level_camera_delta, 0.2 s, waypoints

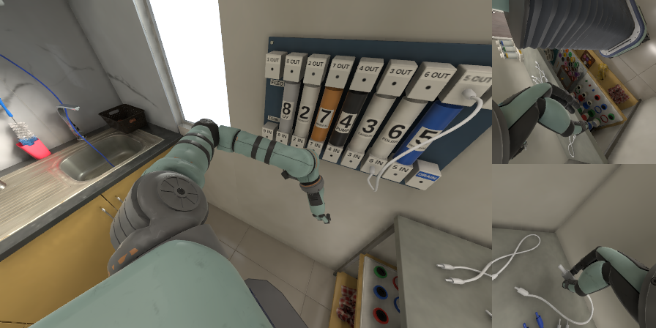R 669 400 17, 2 100 -3, 100 -2 -4, 2, tips 13 30 104, 14 50 106, 6 38 53. L 242 477 290, 63 73 26, 4 -36 93, 25, tips 13 -20 105, 18 -58 105, 3 -58 105. Base. Head 52 42. Camera 1500, -2 68 73, 100 2 0

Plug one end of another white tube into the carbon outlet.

R469458517504517501498t504526488i504474487m500500500 L500500500500500500501t500500500i500500500m500500500 B500500500
